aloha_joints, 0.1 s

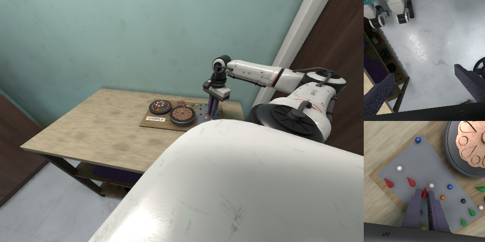R joints 98 116 -97 104 -94 90 -75, 222 -609 55, 0 0 -100, 89 -45 0, 14. L joints -23 147 49 66 136 -115 23, 416 308 455, 0 0 -100, 0 100 0, 128. Torso joints 328. Base. Head -61 43. Camera 110 -73 482, 36 -64 -68, -87 -49 0
[-0.403, 2.560, 0.855, 1.153, 2.376, -2.010, 0.401, 1.00, 1.704, 2.030, -1.699, 1.823, -1.634, 1.574, -1.309, 0.11, 0.328, 0.000, 0.000, 0.000, -1.063, 0.749]

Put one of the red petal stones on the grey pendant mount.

[-0.403, 2.557, 0.854, 1.159, 2.376, -2.006, 0.403, 1.00, 1.744, 1.896, -1.703, 1.836, -1.620, 1.616, -0.805, 0.09, 0.329, 0.000, 0.000, 0.000, -1.063, 0.749]
